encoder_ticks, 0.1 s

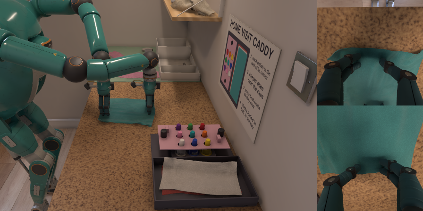R joints 84 28 -48 47 63 -90 -56, 634 -142 801, 0 2 -100, 5 100 2, 42, tips 0 -30 145, 12 29 146, -12 29 147. L joints 126 1 -121 65 -50 51 159, 440 -154 802, 1 -1 -100, 5 100 -1, 42, tips 0 30 146, 12 -29 147, -12 -29 147. Torso joints 444. Base. Camera 601 -1125 1411, 6 85 -52, 100 -6 3
2999,2363,1501,2587,2764,1029,1413,42,0,-30,145,12,29,146,-12,29,147,3485,2056,667,2790,1484,2627,3851,42,0,30,146,12,-29,147,-12,-29,147,444,0,0,2048

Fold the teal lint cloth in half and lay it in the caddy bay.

2998,2362,1501,2586,2764,1031,1412,42,0,-30,145,12,29,146,-12,29,146,3482,2054,666,2788,1483,2626,3851,42,0,30,146,12,-29,147,-12,-29,147,444,0,0,2048
